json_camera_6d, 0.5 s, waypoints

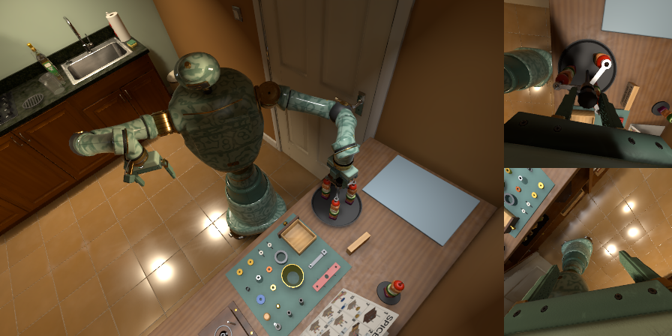R -345 39 929, 19 57 80, -97 24 5, 110. L 352 54 1018, 20 57 80, 52 63 -58, 40. Base. Camera 1980, -19 -57 -80
{"right": {"position": [-0.345, 0.039, 0.929], "rotation": [0.165, 0.786, -0.596, -0.969, 0.243, 0.052], "gripper": 0.110}, "left": {"position": [0.352, 0.054, 1.018], "rotation": [0.829, -0.532, 0.174, 0.523, 0.627, -0.578], "gripper": 0.040}, "base": [0.000, 0.000, 0.000]}

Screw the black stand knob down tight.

{"right": {"position": [-0.345, 0.039, 0.928], "rotation": [0.165, 0.786, -0.596, -0.969, 0.243, 0.052], "gripper": 0.110}, "left": {"position": [0.352, 0.053, 1.018], "rotation": [-0.002, -0.817, 0.577, 0.980, -0.117, -0.162], "gripper": 0.040}, "base": [0.000, 0.000, 0.000]}
